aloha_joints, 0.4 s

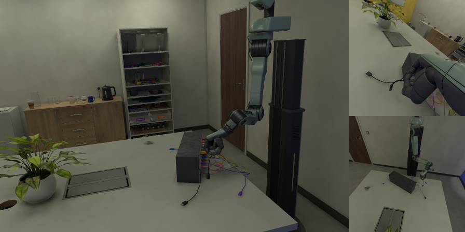R joints -49 8 98 -38 -96 93, 501 283 968, 17 15 -97, 67 -74 0, 0, tips 22 48 129, 25 63 131, 8 54 76, -13 52 67. Torso joints 812. Base. Camera 927 1598 1574, -16 -95 -26, -98 18 -5
[-0.850, 0.143, 1.707, -0.671, -1.675, 1.625, 0.00, 0.022, 0.048, 0.129, 0.025, 0.063, 0.131, 0.008, 0.054, 0.076, -0.013, 0.052, 0.067, 0.812, 0.000, 0.000, 0.000]

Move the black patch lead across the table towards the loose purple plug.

[-0.879, 0.259, 1.405, -0.670, -1.541, 1.757, 0.00, 0.026, 0.068, 0.115, 0.030, 0.043, 0.116, 0.008, 0.055, 0.076, -0.013, 0.051, 0.067, 0.812, 0.000, 0.000, 0.000]
